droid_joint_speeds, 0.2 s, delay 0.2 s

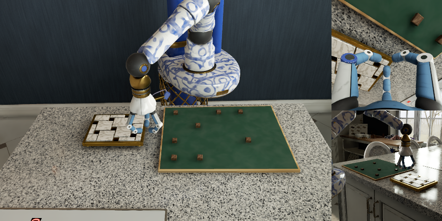R joints 15 48 -47 89 40 60 -51, 421 -372 53, 2 0 -100, 92 -38 1, 26, tips 0 -21 132, 18 10 132, -18 11 132. Torso joints 523. Base. Camera 1227 -547 694, -79 25 -56, 33 94 -5

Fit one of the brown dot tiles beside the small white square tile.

[-0.34, 0.01, 0.03, 0.11, 0.02, -0.10, 0.29, 0.82, 0.000, 0.000, 0.000, 0.005, 0.001, 0.003, -0.002, 0.000, 0.005, -0.002, 0.000, 0.000, 0.00]
